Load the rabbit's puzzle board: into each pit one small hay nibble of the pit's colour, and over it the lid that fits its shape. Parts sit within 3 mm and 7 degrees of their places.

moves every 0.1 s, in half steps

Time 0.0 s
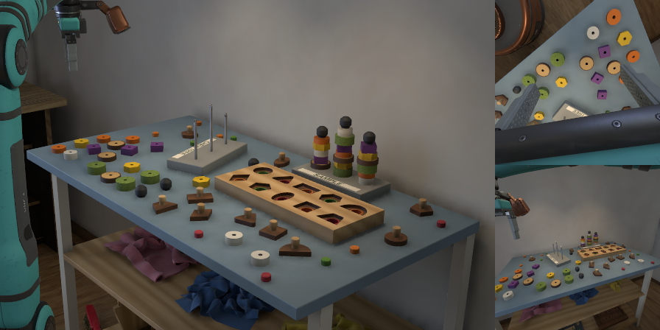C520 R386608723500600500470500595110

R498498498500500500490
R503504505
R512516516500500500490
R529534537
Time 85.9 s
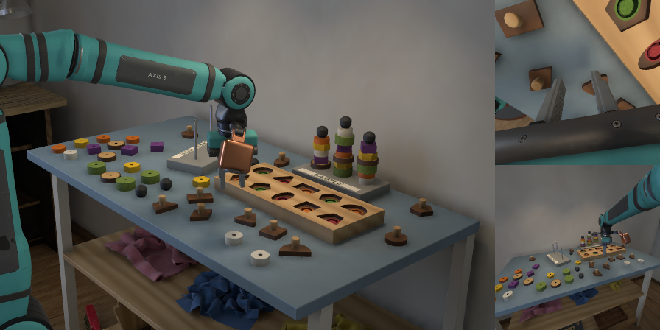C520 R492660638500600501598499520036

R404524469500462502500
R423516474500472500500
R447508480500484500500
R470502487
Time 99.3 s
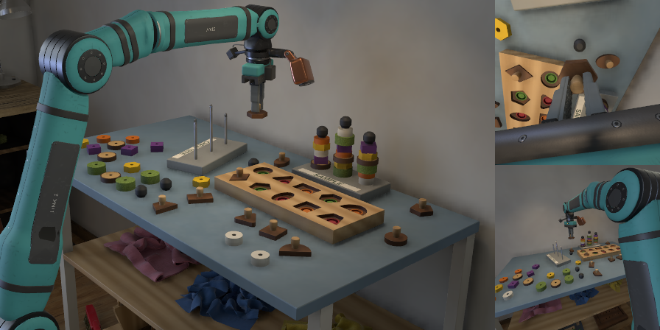C520 R511635710500600500539500592016

R559524380500490500500
R559528380500490500500
R559530382500490498500
R559532382500490498500
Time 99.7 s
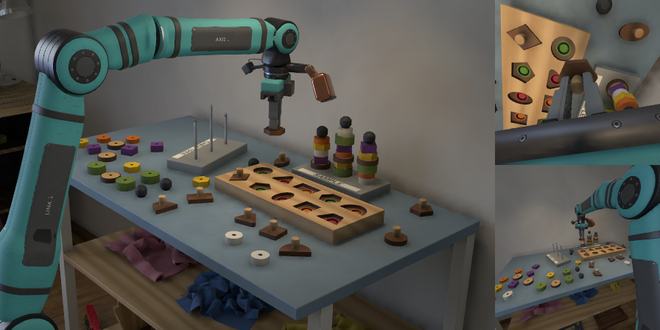C520 R522640690499600501533500594016

R561534384498490498500
R563538384498490500500
R564540387498490500500
R566540387500490500500
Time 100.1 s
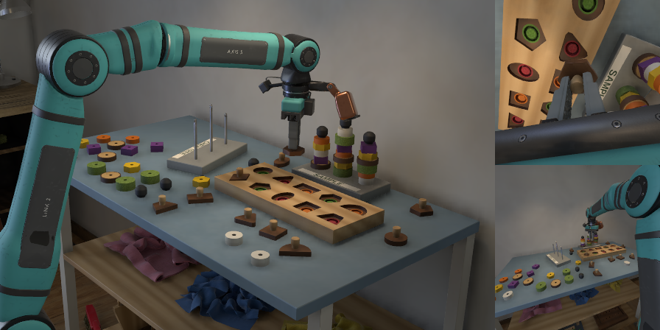C520 R534647670499600500527500596016

R566542389500490500500
R568542391500490498500
R565542397498490498500
R561542404498492498500
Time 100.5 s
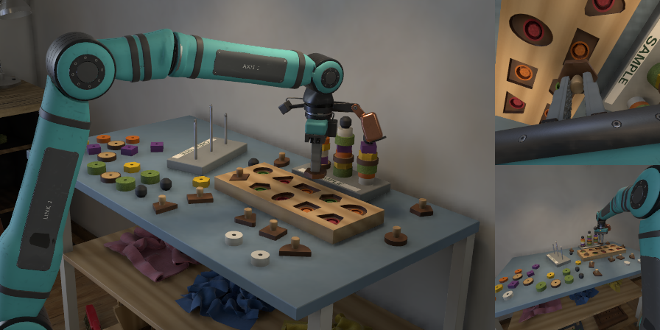C520 R546655652500600500521500598016

R551536421498494500500
R538526441
R524516465
R511506483
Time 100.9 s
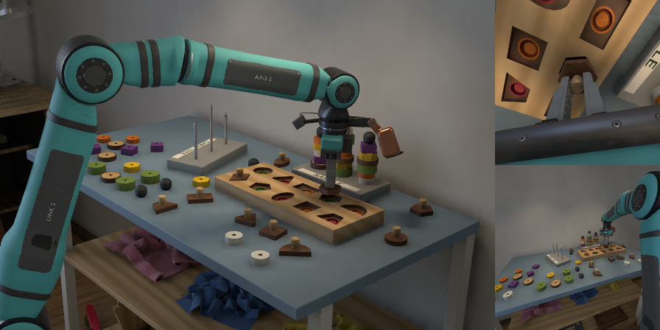C520 R552660642499600500519500598016

hold
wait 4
R498498500
R496498501
hold
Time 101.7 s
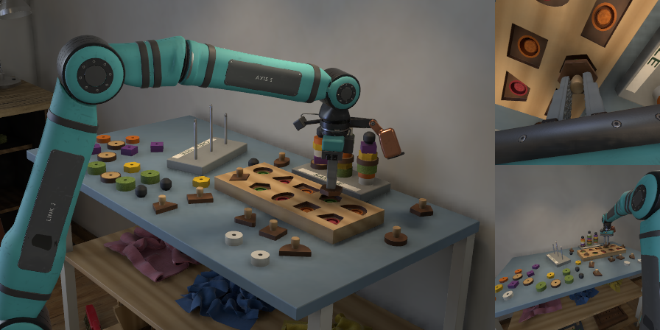C520 R553660642500600500519500598016

hold
hold
hold
R500500498
R500504498502500498500
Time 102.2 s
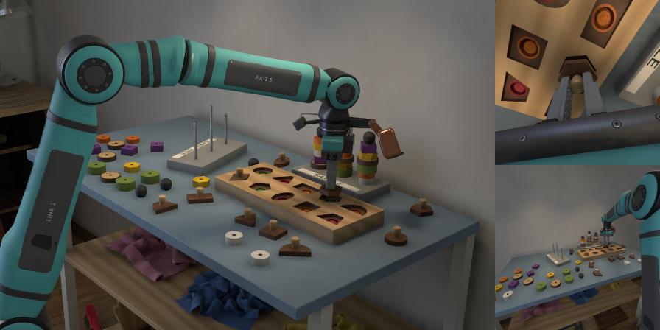C520 R553660642500600500519500598016

R500510498
R498510500
R498512500
R498512500
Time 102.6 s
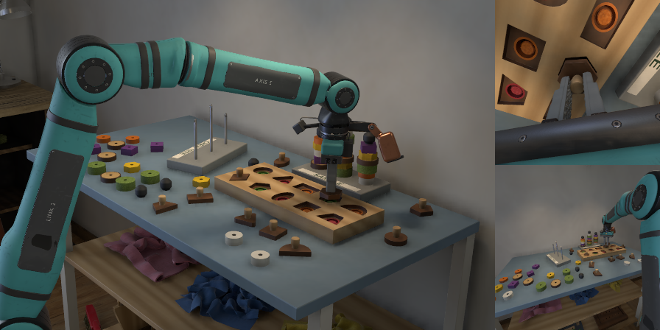C520 R553663642500600501519499598016

R498512500
R498510500
R498510500
R498510500
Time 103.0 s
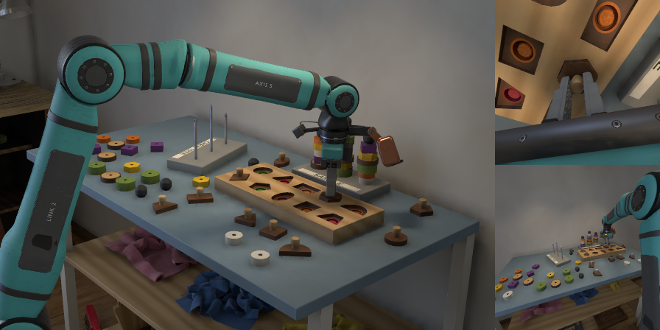C520 R553665642500600501519499598016

R498508498
hold
hold
R498498500
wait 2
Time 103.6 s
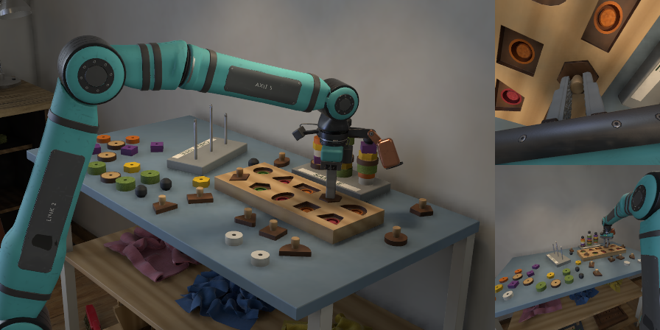C520 R553666642500600500519499598016

R498498500500500500514
hold
hold
hold
R498488498
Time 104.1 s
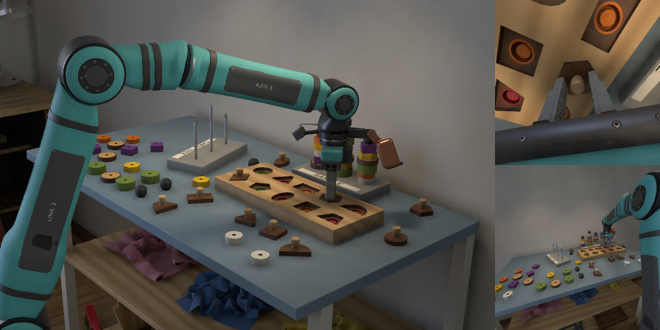C520 R552666642500600500519500598030

R496472497
R491456491
R481446481
R461452464500500500505
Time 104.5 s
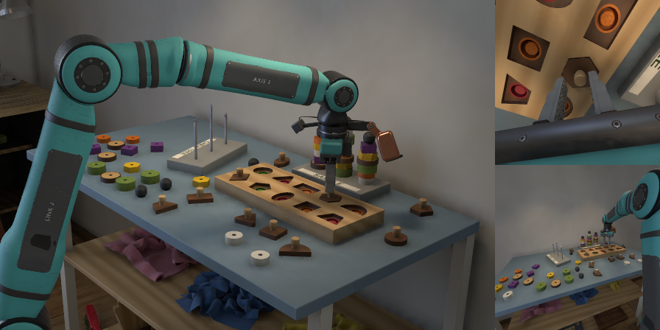C520 R551660641500600500519499598030

R442468446
R424488431
R413506424500502500500
R409518419
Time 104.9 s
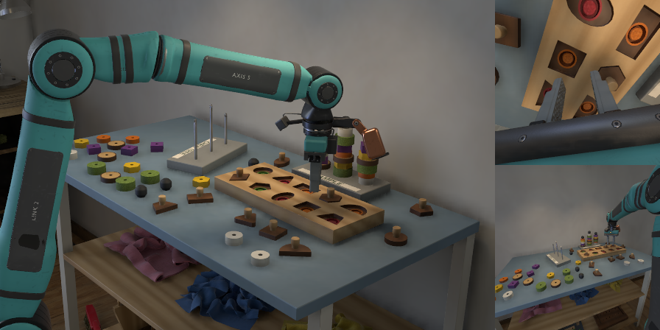C520 R540657630500600501519499598035

R407526421498504502500
R411528423
R416526430
R428520440
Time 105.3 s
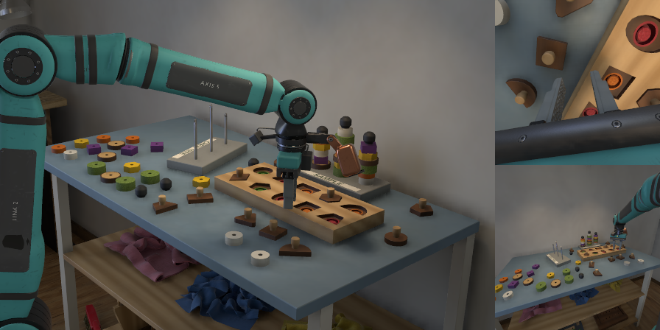C520 R525662616500600500521500598035

R446514455
R468508473
R484504487
hold
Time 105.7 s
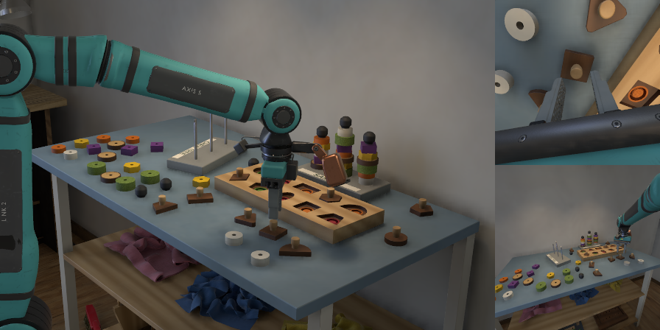C520 R518664610500600500521500598035

R496498499
hold
hold
R496510499
R496524501
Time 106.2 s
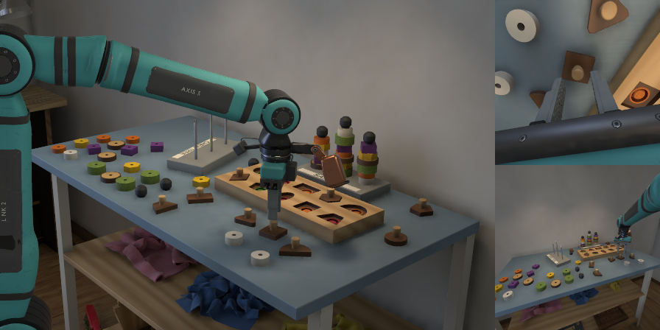C520 R517665610500600500521500598035

R496536501
R498536502
R498530500
R498520500
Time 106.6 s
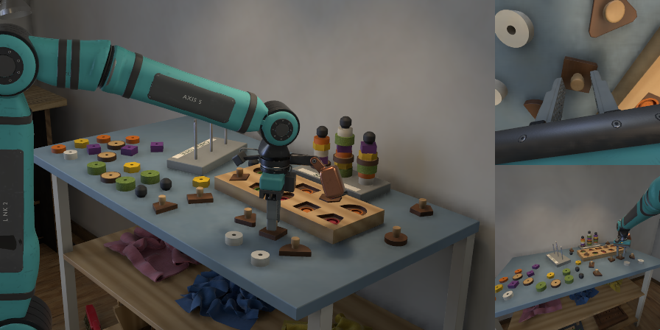C520 R517672610499600500521500598035

R498510500
hold
hold
R498498500500502498475
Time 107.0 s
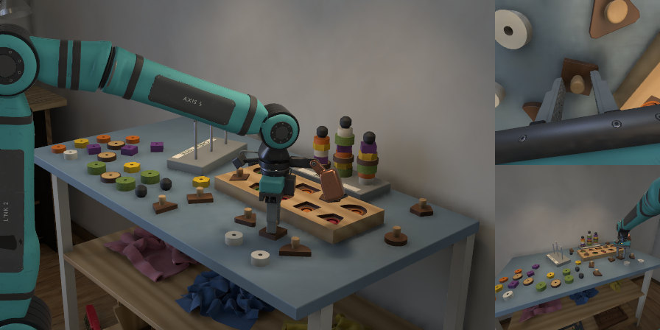C520 R517673610500600500521500598035

hold
hold
hold
R498494500
R500480500
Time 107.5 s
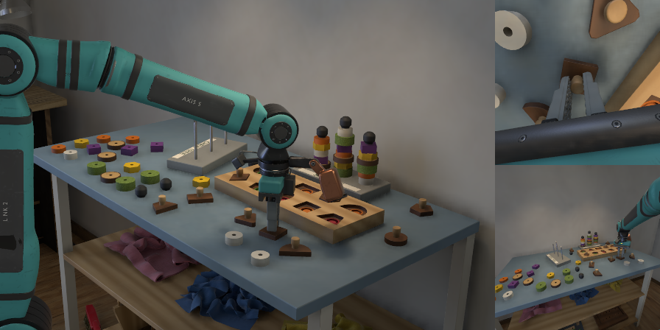C520 R517673610500600500522500598017

R503460505
R516434515500504500500
R532420529500510500500
R553424549500520500500
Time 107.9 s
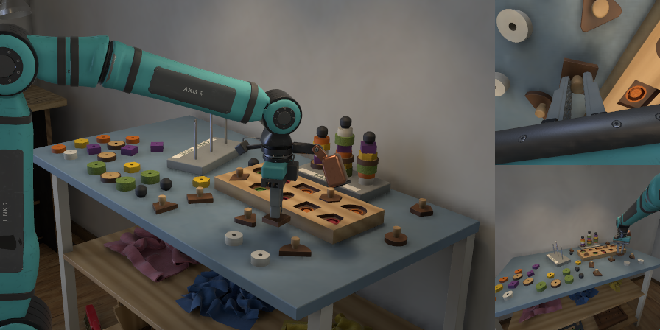C520 R520663613500600500524500597017

R569444563500526500500
R576474573500524500500
R572498570502520500500
R556514555502512500500
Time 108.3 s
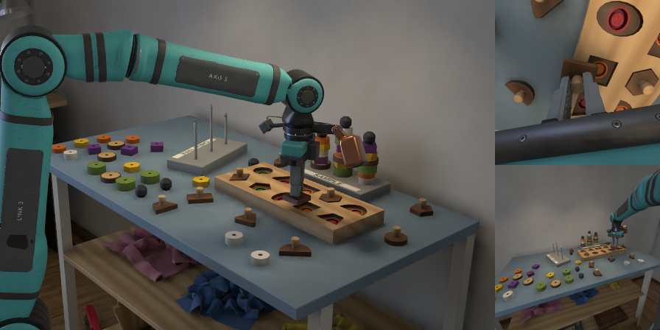C520 R532657624500600500538500593017

R537518536
R518514517500502500500
R507506507
hold
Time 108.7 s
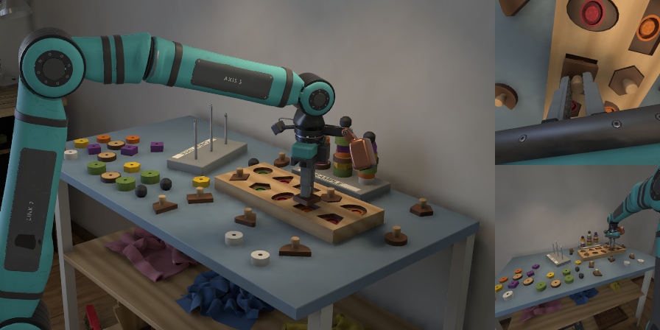C520 R537660629500600500540500592017

hold
R498496500
hold
R498502500
R498506500500502498500
R498510500
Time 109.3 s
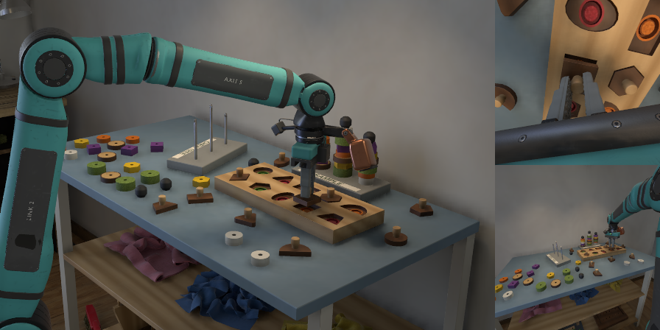C520 R537661629500600500540500591017

R498510500
R498512500
R498512500
R498512500
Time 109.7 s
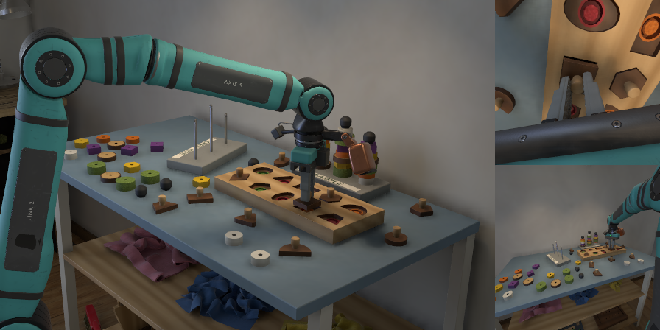C520 R537663629500600500541500591017

R498512500
R498512500
R498510500
hold
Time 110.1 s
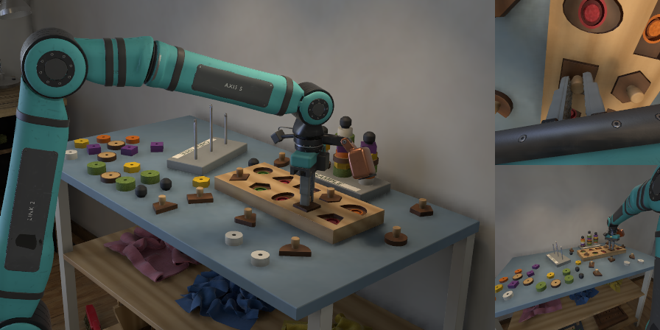C520 R537666629500600500541500591017

hold
hold
R498498500500500500513
hold
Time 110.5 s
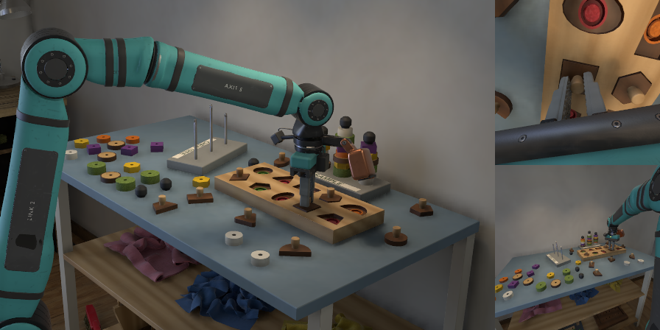C520 R537666629500600500541500591029

hold
hold
R498494498
R499478496
R497460491
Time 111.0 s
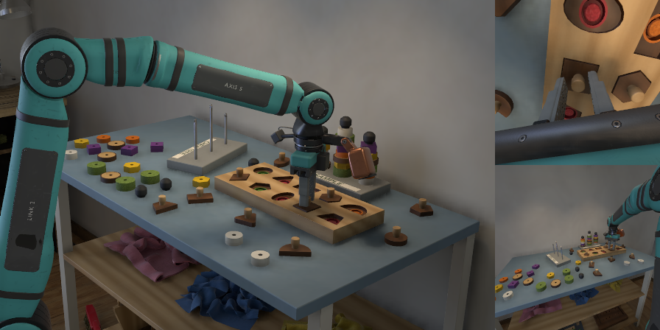C520 R537664629500600500541500591030

R494446477
R489446456500498500506
R481464424
R478486397
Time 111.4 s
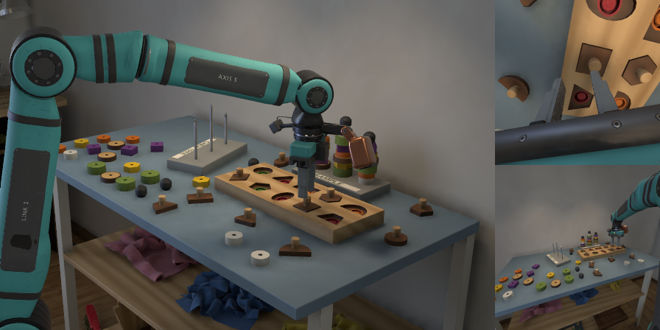C520 R535657620500600500540500592036

R470510380500498502500
R469524376
R468532380500496500500
R471530390
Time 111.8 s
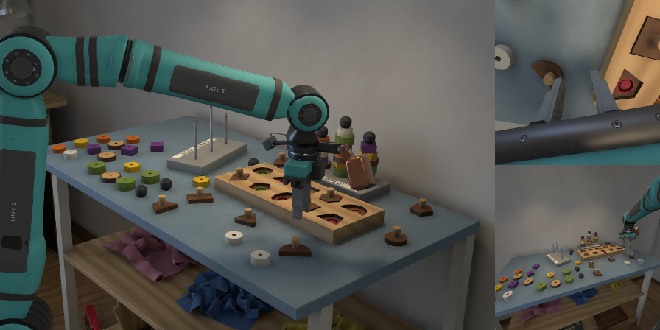C520 R531661599500600501539499592036

R477526415
R483518441
R491508468
R494502485
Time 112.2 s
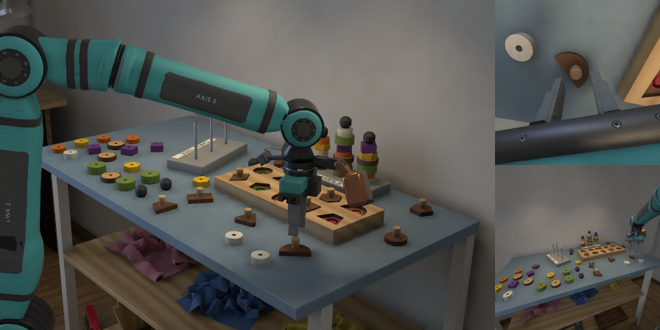C520 R528664589500600501538499592036

hold
hold
hold
R498512502
R495526503500500502500
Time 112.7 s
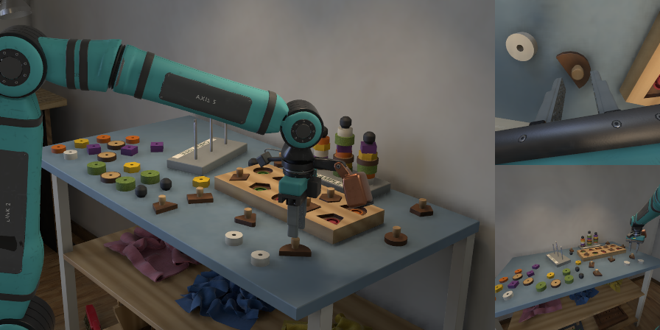C520 R528665589500600500538500592036

R495536503
R498536502
R498530500
R498520500
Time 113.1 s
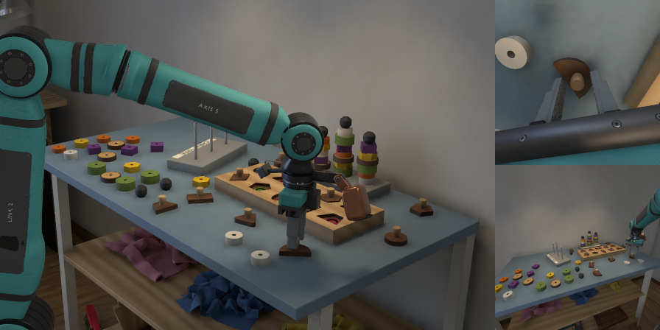C520 R528672589499600500538500592036

R498510500
R498502502
hold
R498498502498500500475
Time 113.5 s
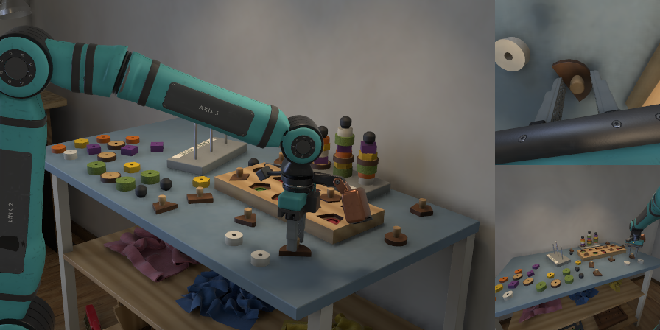C520 R528673589499600500538500592035

hold
hold
hold
R498494500
R500480500
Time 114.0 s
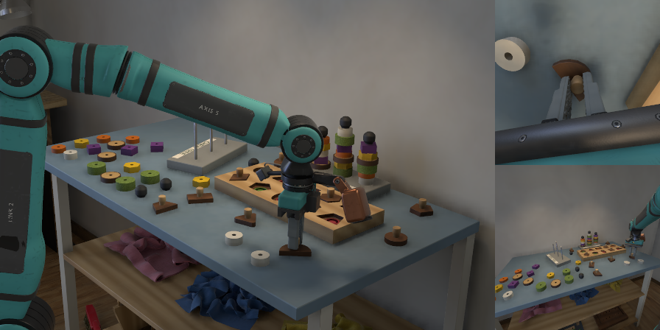C520 R528673589499600499538501592016

R503460505500502498500
R514434516500514498500
R526416530500528500500
R546414546500538500500
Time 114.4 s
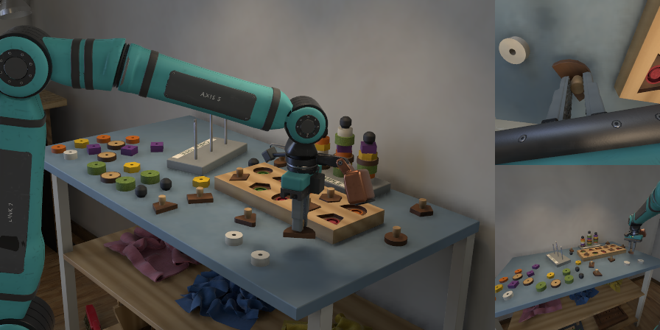C520 R531661592500600500548501588016

R560424558500544500500
R570438568500544500500
R577452575502544500500
R581468579502544500500
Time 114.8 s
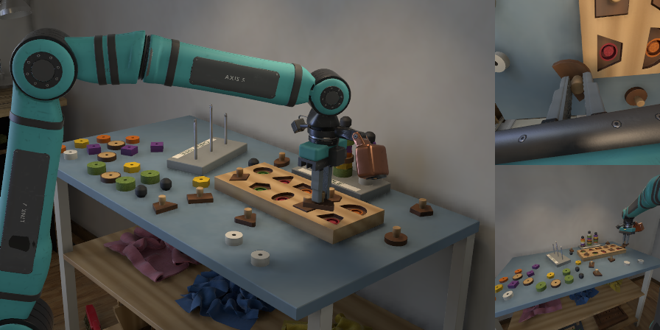C520 R544651604499600500569501572016

R585484580502544500500
R582502582500544500500
R580518581500544500500
R571532576500542500500
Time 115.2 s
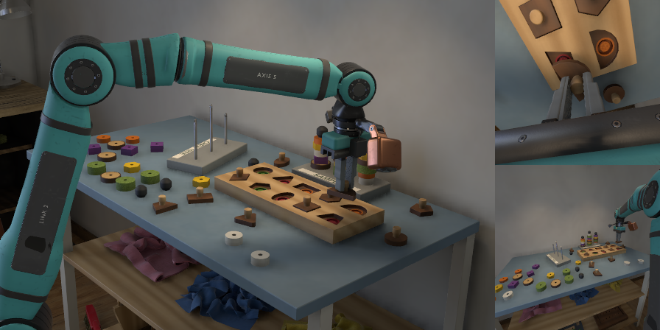C520 R558652618499600500586501551016

R559542566500538498500
R539542549500526498500
R523534532500516498500
R510522516
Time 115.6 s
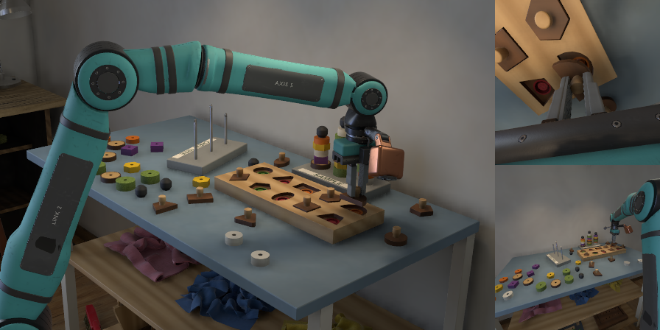C520 R565659627500600500593501537016

hold
hold
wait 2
R498500500
R498504500502498500500
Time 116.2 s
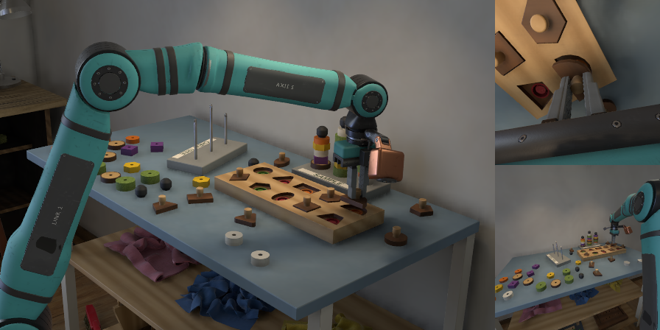C520 R565660627500600500593500537016

R498508500
R498510500
R498510500
R498510502
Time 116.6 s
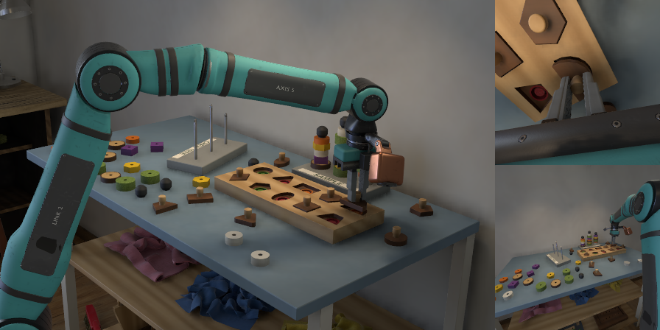C520 R565662627499600501593500537016

R498510500
R498510500
R498510500
R500510500
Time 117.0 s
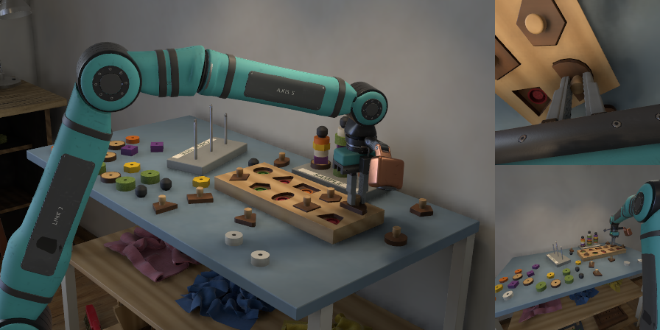C520 R565664627499600501593500537016

R500508500
R498504500
hold
hold
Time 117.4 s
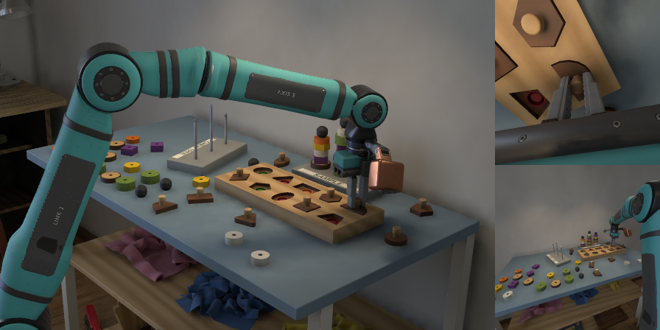C520 R565666627499600501593500537016

hold
R498498500500500500513
hold
hold
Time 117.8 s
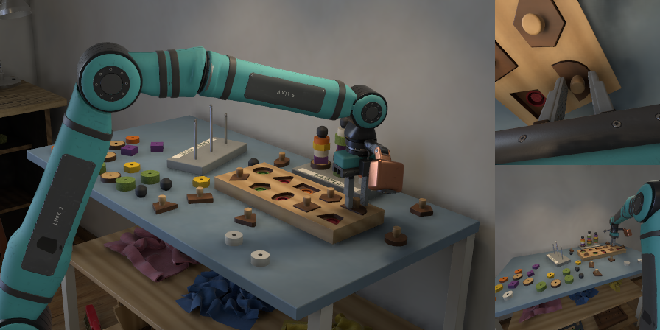C520 R565666627499600501593500537029

hold
R500494500
R500480500
R504466503
R514452504
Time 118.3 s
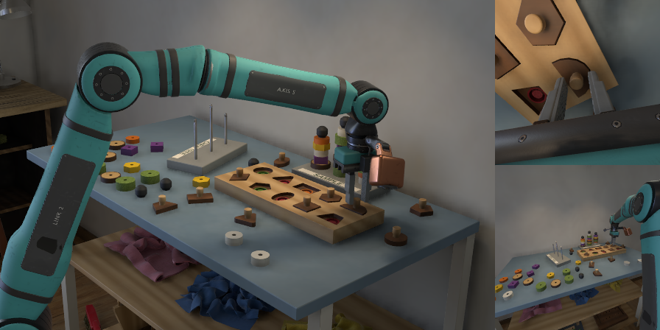C520 R566663627499600501593500537029

R529450511500498498506
R554464519500490500500
R577482528500482500500
R598502535498472500500
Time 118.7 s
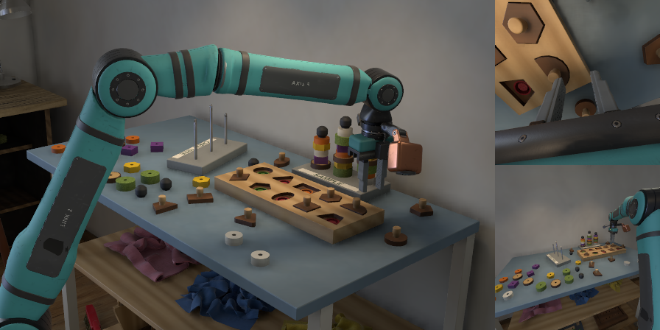C520 R576657631499600501590500544035

R607514539498468498500
R611520542500464498500
R609524539500466498500
R602524536500470498500
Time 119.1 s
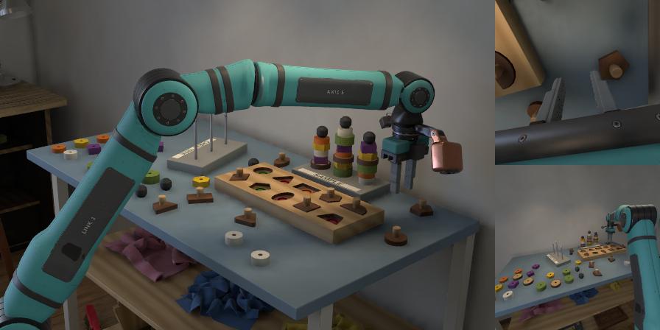C520 R595661638500600500579500561035

R590520532500478498500
R569514525
R548510518
R525504508500498500500
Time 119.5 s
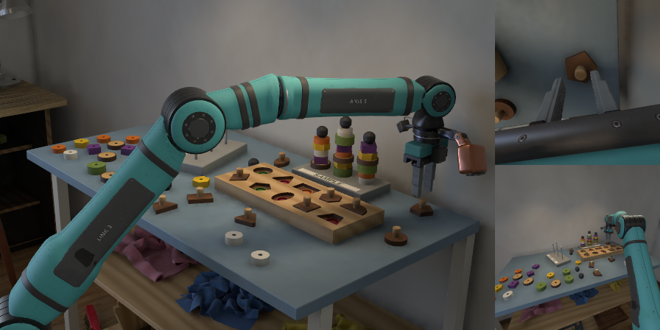C520 R607664642500600500574500567035

hold
hold
hold
R498512502
R496526501
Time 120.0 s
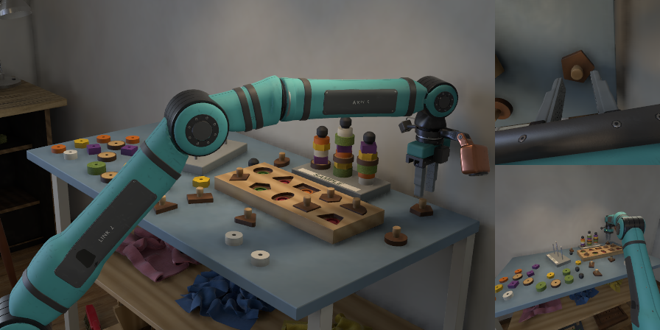C520 R608665642500600500574500567035

R496536501502500500500
R496538499
R498528500
R498520500
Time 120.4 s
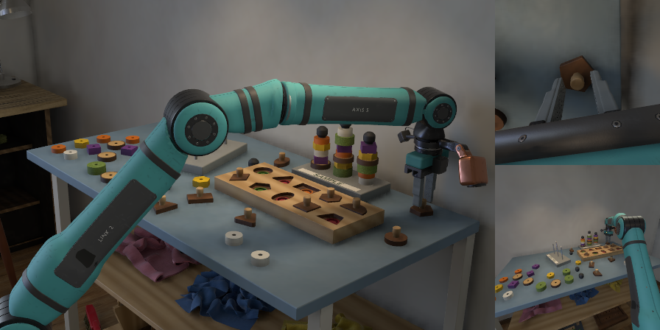C520 R608671643500600501574500567035

R498508500
hold
hold
R498498500500500498475
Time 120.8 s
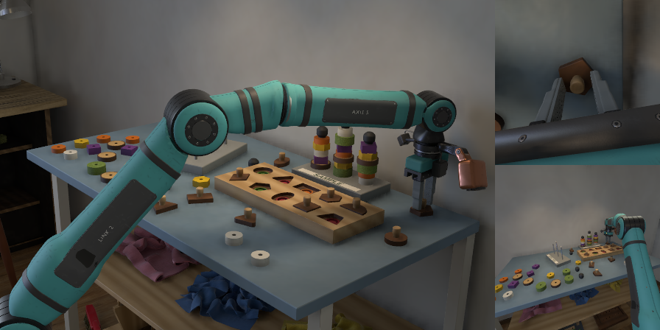C520 R608673643500600501574500567035

hold
hold
hold
R498494500
R496478499
